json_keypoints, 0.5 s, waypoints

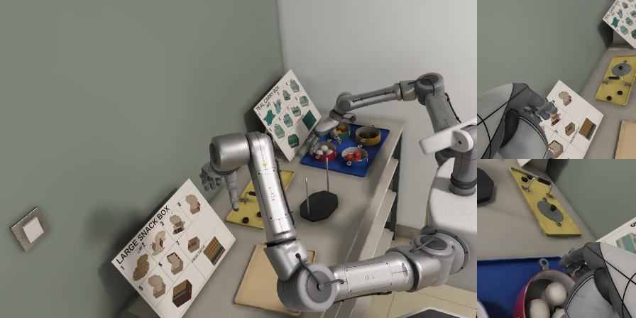R 639 -479 847, 0 0 -100, 75 66 0, 104, tips 8 -19 128, 25 122 130, 7 121 130, -11 123 126. L 603 349 1251, 0 -1 -100, -87 50 0, 104, tips 9 10 133, 25 -112 135, 7 -113 135, -11 -113 131. Base. Camera 28 1085 1995, 47 -68 -56, -87 -48 -15
{"right": {"points": [639.0, -479.3, 966.7, 592.5, -520.0, 846.7, 685.0, -437.9, 846.7], "thumb": [7.7, -19.3, 127.9], "index": [25.1, 121.6, 129.7], "middle": [6.5, 121.3, 130.0], "ring": [-11.4, 122.8, 126.0]}, "left": {"points": [602.9, 350.0, 1371.2, 549.3, 380.2, 1251.0, 656.6, 318.6, 1251.4], "thumb": [8.8, 9.9, 133.1], "index": [24.9, -112.4, 134.9], "middle": [6.5, -112.6, 135.3], "ring": [-11.3, -113.2, 131.3]}, "base": [0.0, 0.0, 0.000]}

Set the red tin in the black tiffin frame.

{"right": {"points": [638.8, -478.8, 959.1, 592.4, -519.5, 839.1, 684.9, -437.4, 839.1], "thumb": [8.2, -13.3, 130.9], "index": [25.1, 115.6, 132.7], "middle": [6.5, 116.8, 133.0], "ring": [-11.4, 116.8, 129.0]}, "left": {"points": [602.9, 350.1, 1371.1, 549.4, 380.3, 1250.9, 656.7, 318.8, 1251.3]}, "base": [0.0, -0.1, 0.000]}
